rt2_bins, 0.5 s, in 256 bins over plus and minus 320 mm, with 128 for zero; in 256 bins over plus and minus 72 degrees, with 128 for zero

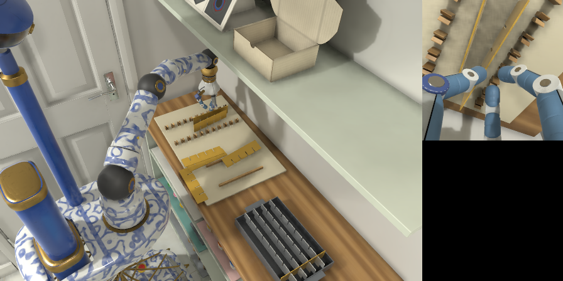R 617 276 83, -1 1 -100, 15 99 1, 16, tips 0 -16 147, 14 8 147, -14 8 147. Base. Camera -97 -723 1126, 41 56 -72, 80 -60 -1

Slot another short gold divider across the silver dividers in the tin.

0 129 126 125 127 127 128 226 128 128 128 128 128 128 128 128 128 128 128 128
